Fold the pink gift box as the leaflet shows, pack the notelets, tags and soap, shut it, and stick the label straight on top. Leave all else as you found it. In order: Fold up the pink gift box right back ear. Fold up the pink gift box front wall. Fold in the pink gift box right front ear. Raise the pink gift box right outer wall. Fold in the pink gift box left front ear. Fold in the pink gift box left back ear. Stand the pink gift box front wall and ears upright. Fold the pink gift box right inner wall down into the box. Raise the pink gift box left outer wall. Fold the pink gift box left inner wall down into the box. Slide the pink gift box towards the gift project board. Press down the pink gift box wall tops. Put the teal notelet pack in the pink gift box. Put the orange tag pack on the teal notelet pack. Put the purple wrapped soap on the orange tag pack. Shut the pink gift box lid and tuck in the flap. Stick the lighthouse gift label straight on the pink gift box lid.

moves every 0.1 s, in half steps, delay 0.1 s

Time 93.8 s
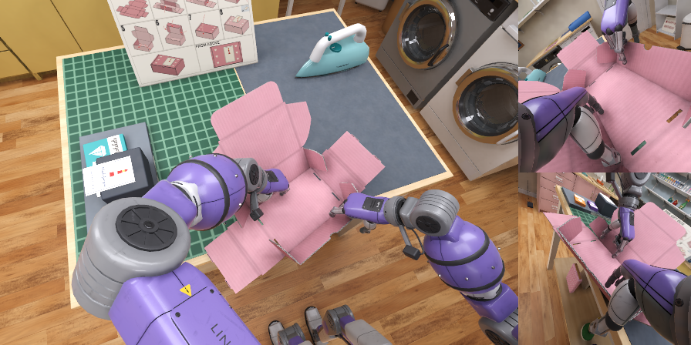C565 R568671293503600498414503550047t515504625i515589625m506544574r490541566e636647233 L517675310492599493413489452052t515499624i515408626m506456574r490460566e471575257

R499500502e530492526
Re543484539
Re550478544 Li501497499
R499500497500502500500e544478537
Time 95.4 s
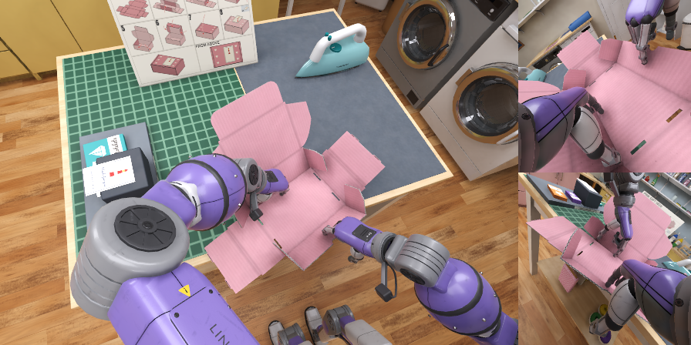C565 R560671278502600497435504576048t515504625i515590625m506544574r490541566e634647224 L517675310492599493413489452053t515499624i515407626m506456574r490460566e471575257

Ri501497500
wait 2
R499502502
hold
Li500495499
hold
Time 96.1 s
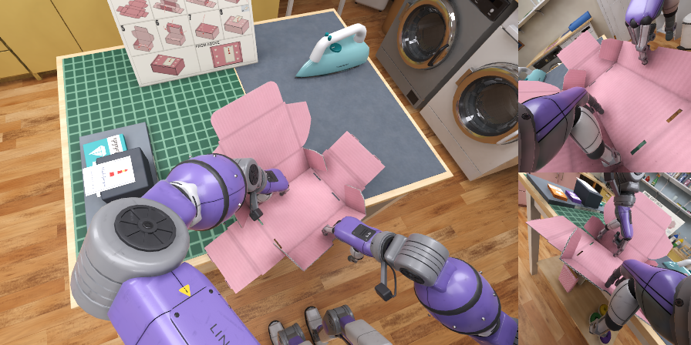C565 R560671278502600497435504576047t515504625i515589625m506544574r490541566e634647224 L517675310492599493413489452053t515499624i515407626m506456574r490460566e471575257

hold
R501500507t500504500i500499500
R502500514502498501500 Li500495499
R502500519
R502500519t500503500
R502500519500498500500t500503500
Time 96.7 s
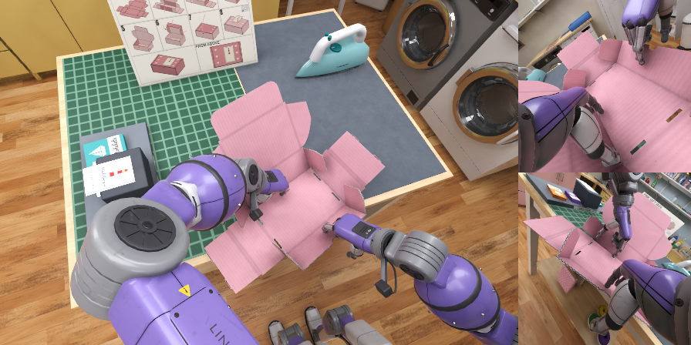C565 R560671281502600498434503575043t515508625i515588625m506544574r490541566e634647226 L517675310492599493413489452053t515499624i515407625m506456574r490460566e471575257

R502500519t500503500 Li500495499
R502500519502498501500t500503500
R502500519t500503500
R502500519502498501500t500503500
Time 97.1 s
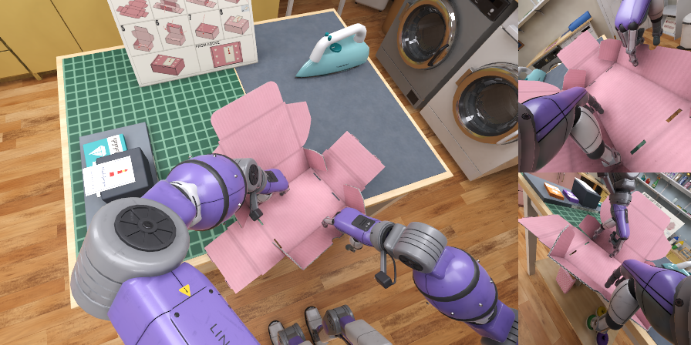C565 R560671285502600499433502574040t515511625i515588625m506544574r490541566e634647229 L517675310491599493413489452053t515499624i515407625m506456574r490460566e471575257

R500500518t500503500
R500502518499498502500
R502502519t500502500
R502500519t500503500
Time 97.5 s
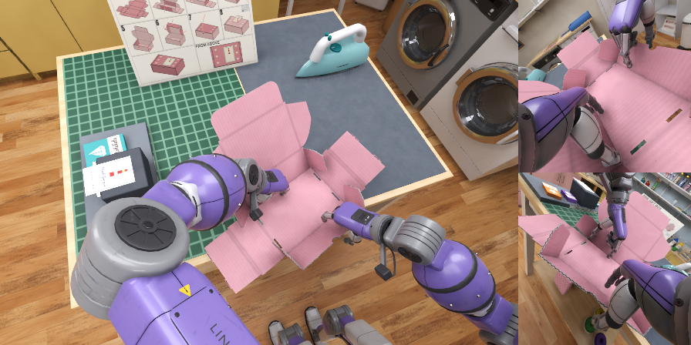C565 R560671288501600499432502573037t515514625i515588625m506544574r490541566e634647232 L517675310491599493413489452053t515499624i515406625m506456574r490460566e471575257

R502500519502498501500
R502502519
R502502519t500503500
R502500519
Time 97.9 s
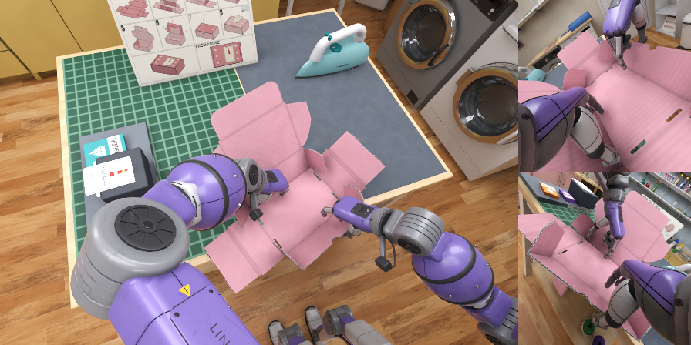C565 R561671292501600499431501573035t515516625i515588625m506544574r490541566e634647235 L517675310491599493413489452053t515499624i515406625m506456574r490460566e471575257

R500500518t500501499i500495500
R498502517502498501500t501510498i501486500m500500498r500500498 Li500496499
R498502519t502519496i502477498m500500497r500500497
R495502520t502525494i502474496m500500497r500500497
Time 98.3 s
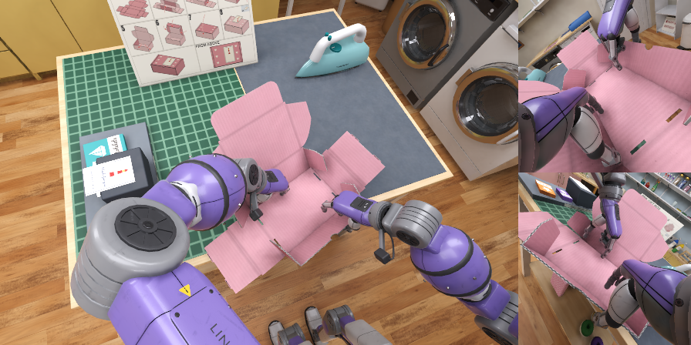C565 R561671296500600500431500572025t516522623i516579625m506544573r490541565e634647237 L517675310491599493413489452053t515499624i515406625m506456574r490460566e471575257

R494502517t501518495i501483496m500500497r500500497 Li500496500
R496500509t501521493i501482494m500500497r500500497
Rt501518495m500500497r500500497 Li501498500
R498500504t501518494i501490497m500500497r500500497 Li501498500
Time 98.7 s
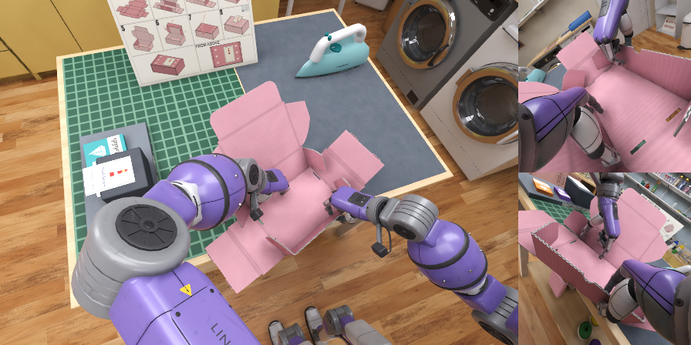C565 R560671298500600500431500572000t516538620i517556621m506544570r490541562e633647239 L517675310491599493413489452054t515499624i514405625m506456574r490460566e471575257

Rt502518493i502491497m500500497 L501506498
Rt502519492i502489496m500500497r500501497 Li501500500
Rt502520492i502488495m500500497 Li501501500
Rt502521492i502488495m500500497r500501498
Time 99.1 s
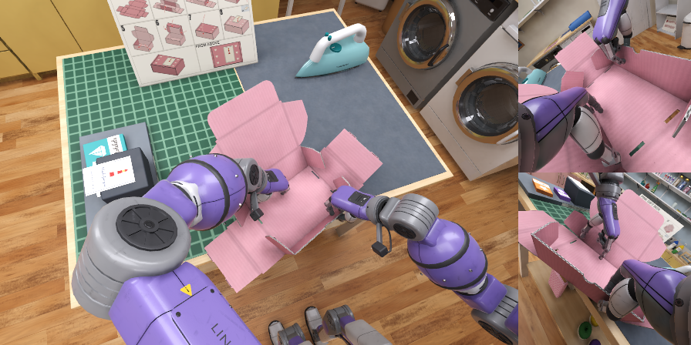C565 R560671298500600500431500572000t516540621i518553621m506544567r490541559e633647239 L517675310491599494413489452054t515499624i514404625m506456574r490460566e471575257

Rt502522491i502488495r500501498 Li502502501
R496502500500502500500m500500497
R491502491500510500500r500501499 Li502502501
R485502480500520500500
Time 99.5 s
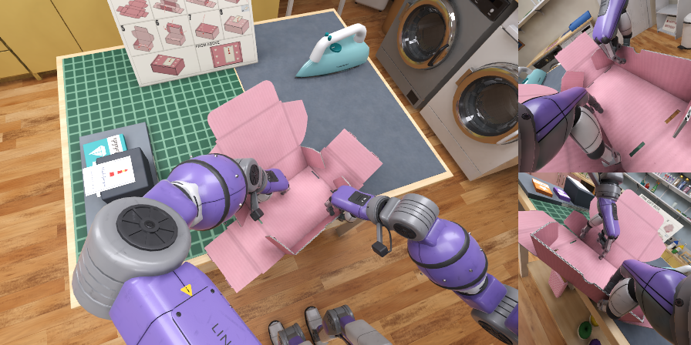C565 R560671298501600500432500573000t516540622i518553621m506545564r490543556e632647238 L517675310491599494413489452054t515499624i515405625m506456574r490460566e471575257

R480502473500524500500i502487494e480506473 Li502502500
R476502471500526500500e485504484 Li501501500
R477502473500524500500e489502495
R477502473499524502500e486502498
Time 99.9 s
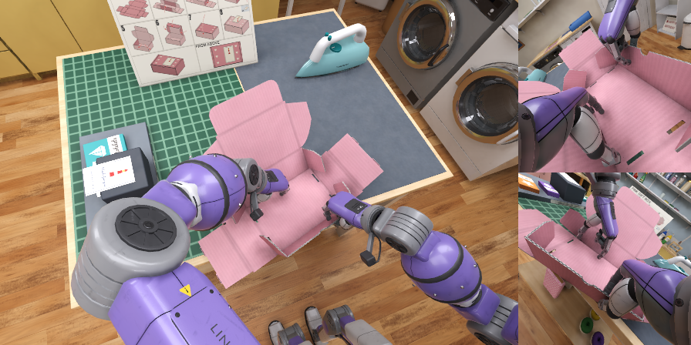C565 R557671293500600500445500584000t515541622i518554622m506545562r490543556e629648235 L517675310492599494413490452052t515499624i516409626m506456574r490460566e471575257

R475502474500524500500e482502500 Li500497500
R476502477500524500500e480502504
R483502485500516500500e486502502 Li500495500
hold
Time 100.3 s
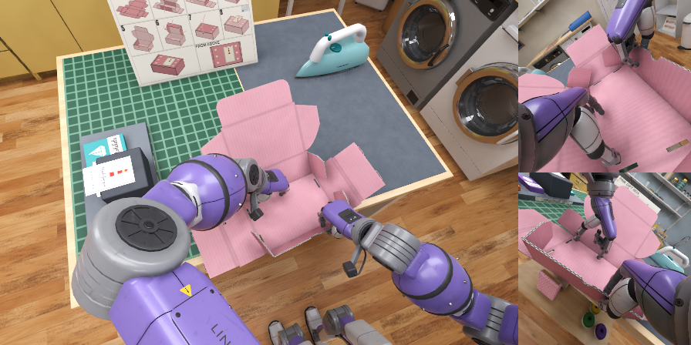C565 R552671289500600501460499592000t515542622i518554622m506545562r490543556e626649235 L517675310492599494413489452051t515499624i515410626m506456574r490460566e471575257

Li500494499
Rt504520491i502485493
Rt503515494i501489495 Li500493498
R497502501498496499500t501505498i501496498e503498512 Li500492499
R496502505498494499500t500499500i501501500e508498524 L501506498500500500500
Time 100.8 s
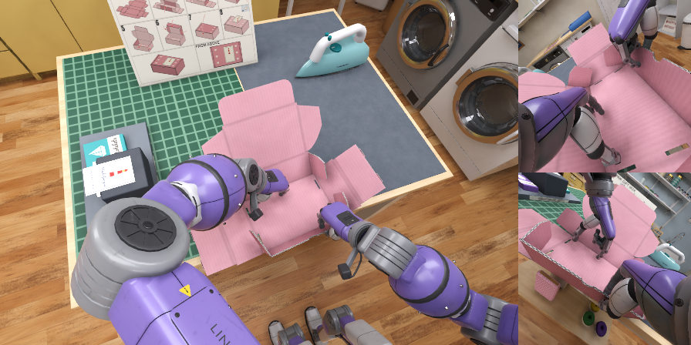C565 R552671289500600501461499592000t515541622i517554622m506545562r490543556e626649236 L517675310492599493413489452052t515499624i515409625m506456574r490460566e471575257

R497502507498494499500 L500506500501500498500i500492499
R497502510500494500500t500499500i500503501 L498500499500500496500
R497500512500494500500t501499500i500503501 L499476493501496494500i500497499
R497500510500494500500t500493500i499508501m500500502r500499502 L501448489502488492500i500502500
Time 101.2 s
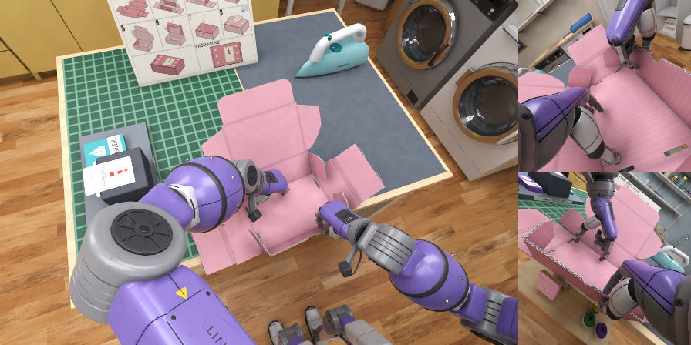C565 R551671290500600500456500590000t515538623i518556622m506545562r490543556e627648239 L517675310494600494413492452056t515499624i515401624m506456574r490460566e469575255

R498500508500494500500t500481501i498516503m500499506r500499505 L497450488499474488500i500505501
R498500508500494500500t500477501i498522502m500499509r500497506 L490468489497462483500
R498502508500492500500t500477501i498524502m500499507r500498507 L487482489496454480500i500503501
R497502510500492500500t500482501i499520501m500500506 L486484491496452480500
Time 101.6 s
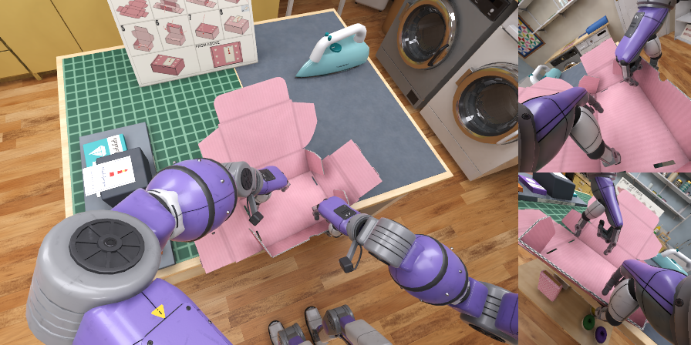C565 R551671292500600500452500588025t515519624i516576625m506543569r490541561e627648242 L516666307505600494425500434053t515499624i515406625m506456574r490460566e464568249

R500500509499494502500i500511500r500500503 L486486491498452481500
R500500509499494502500i500503500r500500502 L486486491498452481500
R498500508500494500500 L487484489496454480500
R497500510500494500500t500499500i500499500 L487484489496452480500e484488474
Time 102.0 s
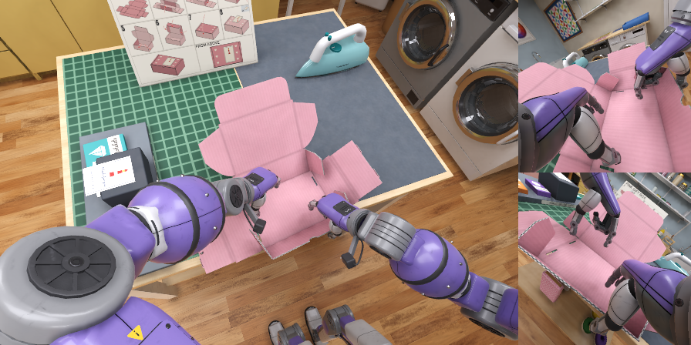C565 R551671294500600500449500586047t515505625i515590626m506543574r490540565e628648243 L515663306519598496448506415053t515499624i515406626m506456574r490460566e461565246

R497500510500494500500 L487486489498452481500e480498468
R498502508500494500500 L486486489498452481500e476506462
R498502508500494500500 L487484489498452481500e474514457
R498502508500494500500 L488486488496454480500e473522454
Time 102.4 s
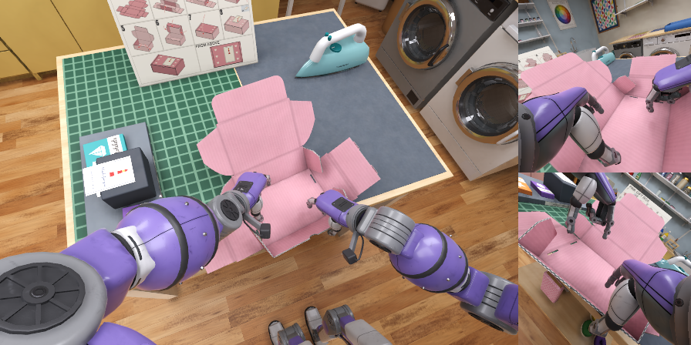C565 R550671296500600500444500583048t515504625i515589626m506544574r490540566e629647246 L512659304535594504486510401053t515499624i515407626m506456574r490460566e456564237

R497500510500494500500 L488486488496452480500e473528449
R497500510500494500500 L490486489496452480500e476536448
R497498510500494500500t501501500 L490484489498452481500e479540448
R498502508498494499500t501501499 L488486488498452481500e482544449
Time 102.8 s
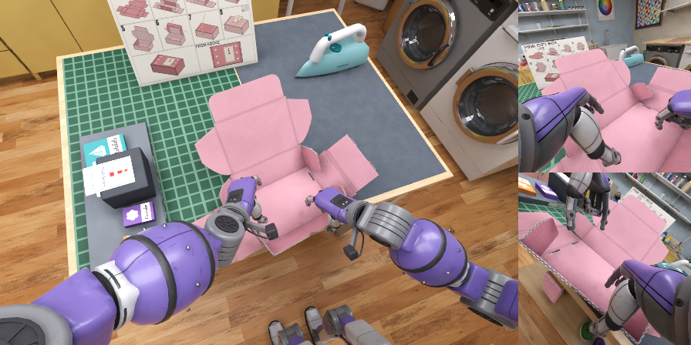C565 R550671298500600500441500581048t515504625i515589626m506544574r490540566e629646248 L510655302544588516522507403053t515499624i515407626m506456574r490460566e451571227

R499510506500496500500 L486486489498454481500
R500518504 L482486487497458479500
R500524500 L461492484497480474500
R500524500 L436496480494502471500
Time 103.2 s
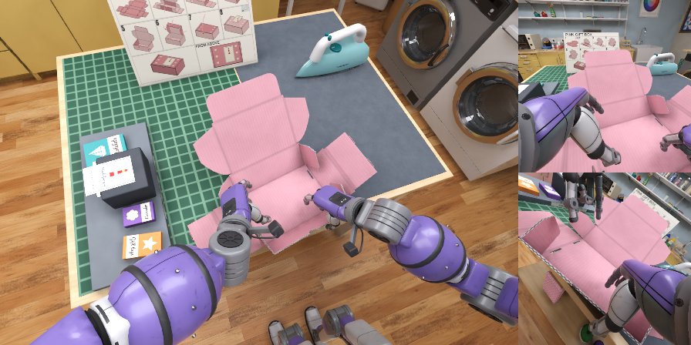C565 R549674299500600500439500579047t516504624i515589626m506544574r490540566e630646248 L507652299550582528551499414053t515499624i515407626m506456574r490460566e448576217

R498522499 L414498476493516468500
R498518499 L412496480495522469500
R500514500t499501501 L423498485497520474500
L435502491497516479500e500488500
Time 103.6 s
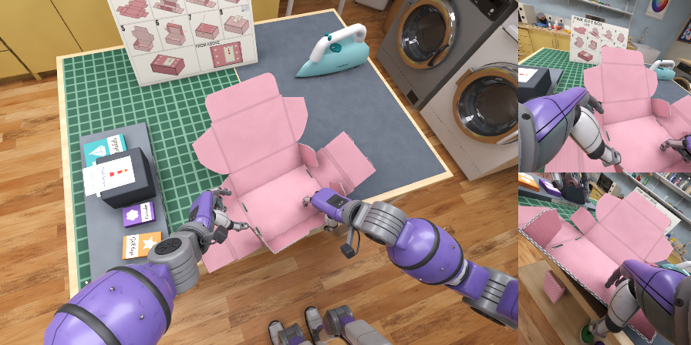C565 R549676299499600501439499579047t515504624i514589625m506544574r490540566e630646248 L493651295567571520541486410053t515499624i515407626m506456574r490460566e447571208

L444510491493514481500e499512497
Ri501501500 L443532503493512483500e501534516
L448550524495508482500
R502512501 L468542525497506488500
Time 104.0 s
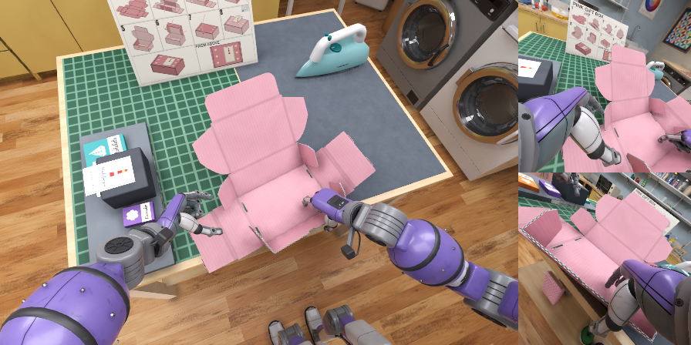C565 R549676299498600502439498579047t515504624i514589625m506544574r490540566e630647247 L479655294579560510528478407053t515499624i515407626m506456574r490460566e448575212

L487518514
hold
Ri501501500
Rt501501500 L501500503500498500500
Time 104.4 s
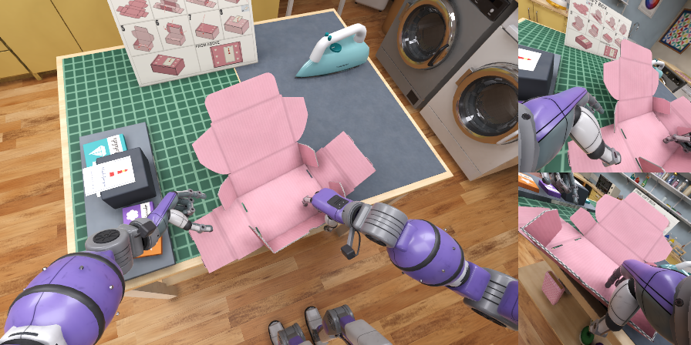C565 R549677299498600502439498579047t515504624i515589625m506544574r490540566e631647247 L477659296582557508526476406053t515499624i515407626m506456574r490460566e448577215

L513506506495492493500
L528512511487486485500
L540520519490482484500
Ri502501501 L543524525499482493500
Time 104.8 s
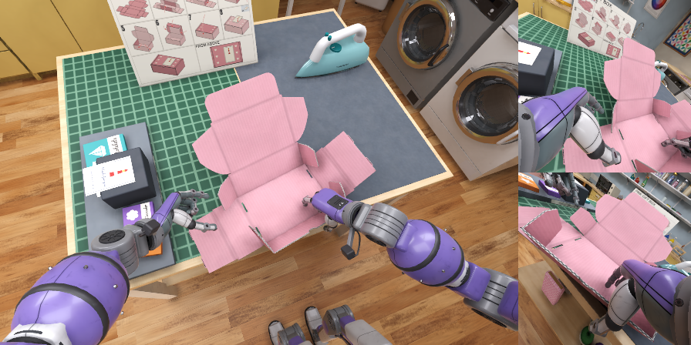C565 R549677299498600502439498579047t515505624i515589625m506544574r490540566e631647247 L480660297585552510530469410053t515499624i515407626m506456574r490460566e449579217

L543516512505484503500
L539500492508488511500
L534490485506490510500
L532490489505492507500
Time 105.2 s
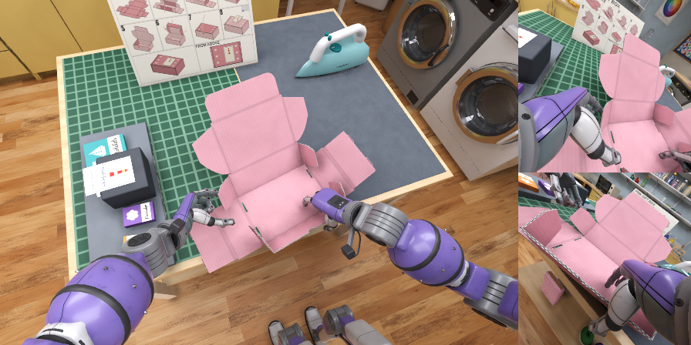C565 R549676299498600502439497579047t516505624i515589626m506544574r490540566e631647247 L489662299582554521540473412053t515499624i515406626m506456574r490460566e448583211

L533492496505492504500
L533494500503492504500
L534496508503494504500
Rt501500500i501502500 L532498511504494502500i500501500
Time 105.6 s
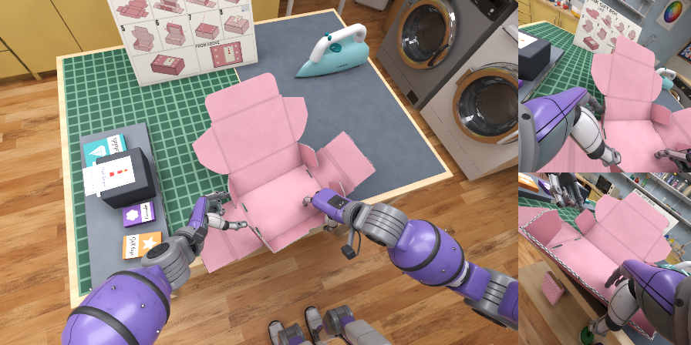C565 R549676299498600502439497579047t516505624i515589626m506544574r490540566e631647247 L496660298578556527546477414053t515499624i515406626m506456574r490460566e449588207

L522500509504496502500
hold
Rt501500500 Li500501500
hold
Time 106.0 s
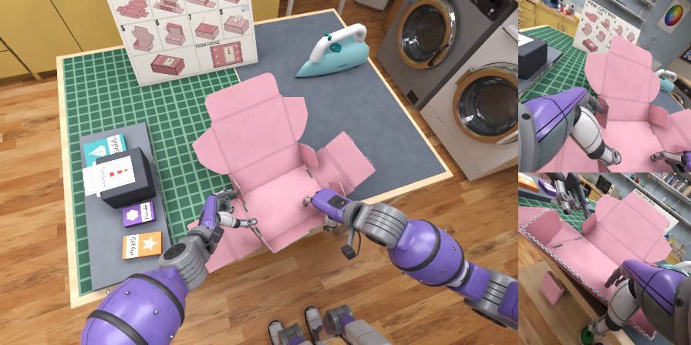C565 R549676299498600502439497579047t517504624i515589626m506544574r490540566e631647247 L500660300577556530548479415053t515499624i515407625m506456574r490460566e449591206

hold
Rt501500500
L505500504500498500500
L516500512500494500500
Ri501503500 L527500522499492502500
L529504527499490502500
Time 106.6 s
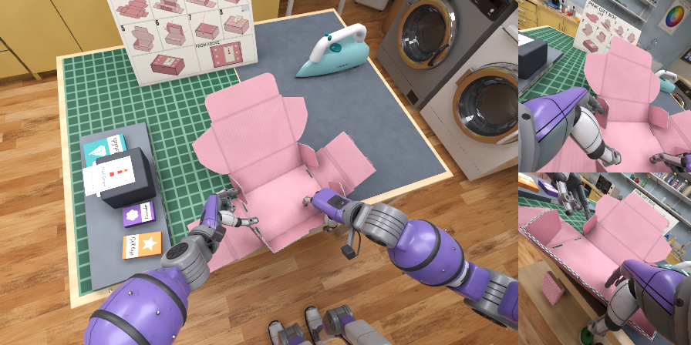C565 R549676299498600502439497579047t518504624i515589626m506544574r490540566e631647247 L502660301576557532551479416053t515499624i515407625m506456574r490460566e450594207

L527508531499490502500
L522512533499490502500i501500500
Rt500499500 L520516536499488502500
L516520536499486502500
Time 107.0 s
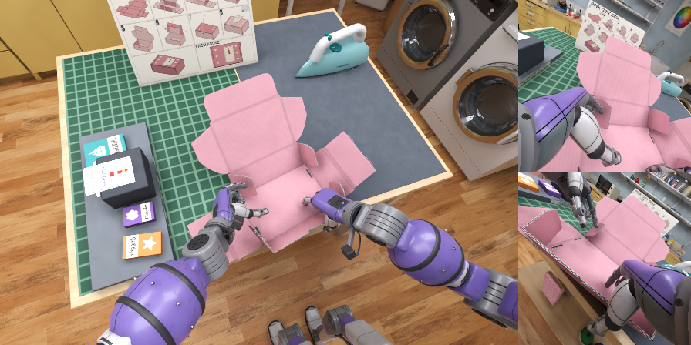C565 R549676299498600502439497579047t518504624i515589625m506544574r490540566e631647247 L507662308573558537557480420052t515499624i515408625m506456574r490460566e453600212

L511520532499488502500
Rt499500500 L506514520
Rt498501500 L502508510i500499500
hold
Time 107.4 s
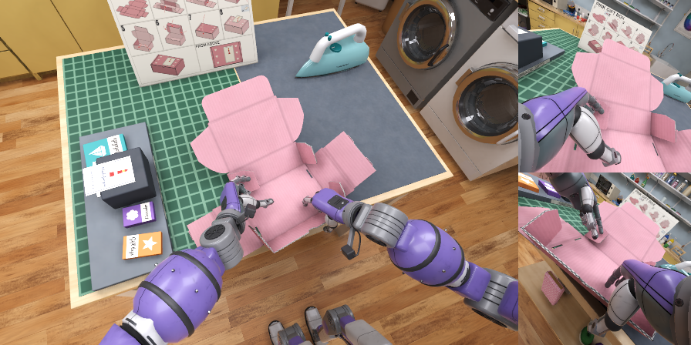C565 R549676299498600502439497579048t517503624i515589625m506544574r490540566e631647247 L509665313569559541562480424052t515499624i515408625m506456574r490460566e455605215

Rt498501500 L495496493498502499500
L487482472499510497500
Ri500503500 L476474453502518496500i500499500
Rt499501500 L459478442502520496500
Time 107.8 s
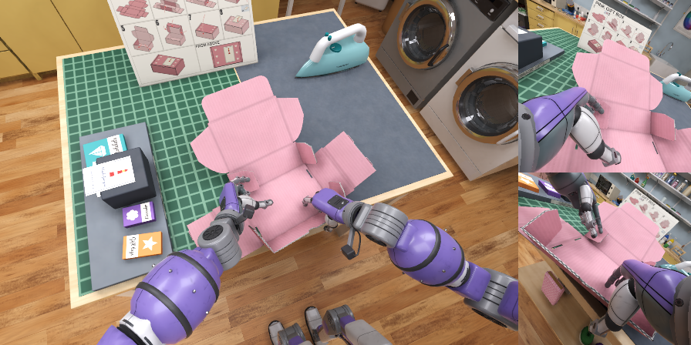C565 R549676299498600502439497579047t515504624i515589625m506544574r490540566e631647247 L507663309572558538559479422053t515499624i515407625m506456574r490460566e453600211

L455486450502518496500
L471492473
hold
Ri501503500
